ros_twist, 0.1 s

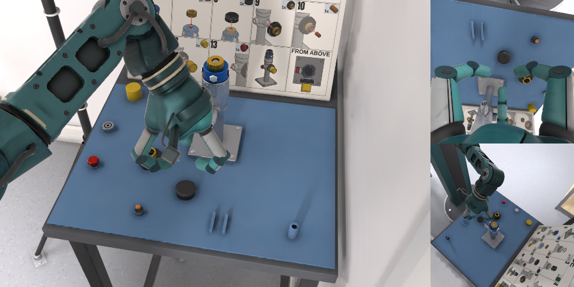R 443 -204 78, 3 -1 -100, 33 94 0, 43, tips 0 -30 136, 26 15 136, -26 15 136. Base. Camera 14 -358 613, 65 16 -74, 23 -97 -1

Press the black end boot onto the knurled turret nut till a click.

twist: {linear: {x: -0.014, y: 0.002, z: -0.123}, angular: {x: 0.03, y: 0.03, z: -0.05}}
gripper: {position: 0.043}
thumb: {thumb_x: 0.000, thumb_y: 0.000, thumb_z: 0.000}
index: {index_x: 0.000, index_y: 0.000, index_z: 0.000}
middle: {middle_x: 0.000, middle_y: 0.000, middle_z: 0.000}
cmd_vel: {linear: {x: 0.000, y: 0.000}, angular: {z: 0.00}}
